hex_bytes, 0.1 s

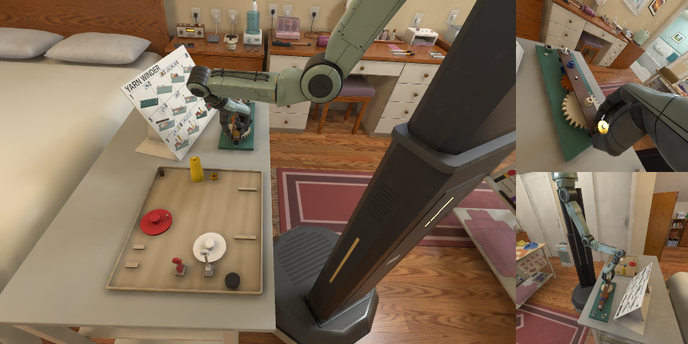R -61 554 777, 0 100 -1, 81 1 58, 31, tips 18 31 148, 31 81 150, 8 81 149, -13 51 69. Base. Camera 630, 4 70 71, 100 -5 0

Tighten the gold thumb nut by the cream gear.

7F87FE8028037F95B9B6C8008008008008008008008008008017F4819800800800
